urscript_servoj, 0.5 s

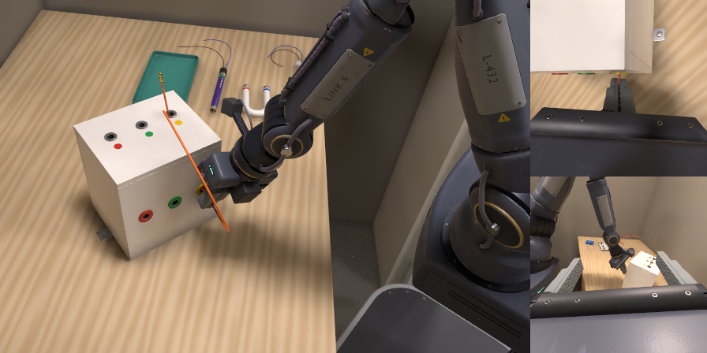R joints -10 36 -18 85 68 99 41, 471 -40 381, -25 97 -7, 92 26 28, 110. L joints -15 34 -39 122 18 -7 120, 464 342 90, 46 21 -87, -32 -87 -37, 1. Torso joints 538. Camera 98 751 726, 37 -58 -72, -79 -61 9
servoj([-0.1740, 0.6326, -0.3070, 1.4805, 1.1936, 1.7298, 0.7208]) # right
rq_move(0) # right
servoj([-0.2608, 0.5932, -0.6773, 2.1351, 0.3119, -0.1171, 2.1021]) # left
rq_move(252) # left
set_torso([0.538])

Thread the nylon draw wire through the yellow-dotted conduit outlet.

servoj([-0.2600, 0.5925, -0.6787, 2.1328, 0.3115, -0.1134, 2.1009]) # left
rq_move(199) # left
